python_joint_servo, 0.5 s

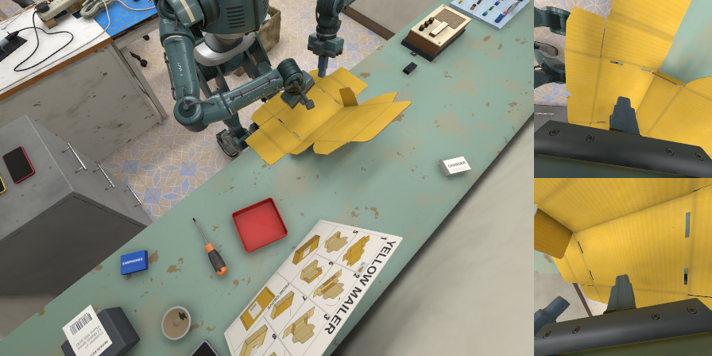R joints 71 33 -74 108 84 -75 72, 415 -14 861, -1 43 -90, 0 -90 -43, 0. L joints 88 42 -83 125 -101 83 -5, 400 88 913, 25 -18 -95, 97 5 24, 0. Torso joints 313. Base. Camera 790 -519 1576, -30 26 -92, 67 74 -2
right.servo_j([1.234, 0.570, -1.299, 1.892, 1.467, -1.316, 1.252])
right.gripper.move(0.000)
left.servo_j([1.541, 0.729, -1.455, 2.183, -1.762, 1.450, -0.080])
left.gripper.move(0.000)
torso.move(0.313)
base.move(0.000, 0.000, 0.000)

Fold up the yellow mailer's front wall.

right.servo_j([1.233, 0.569, -1.300, 1.885, 1.469, -1.314, 1.246])
right.gripper.move(0.001)
left.servo_j([1.538, 0.728, -1.457, 2.178, -1.763, 1.448, -0.084])
base.move(-0.081, 0.006, 0.002)
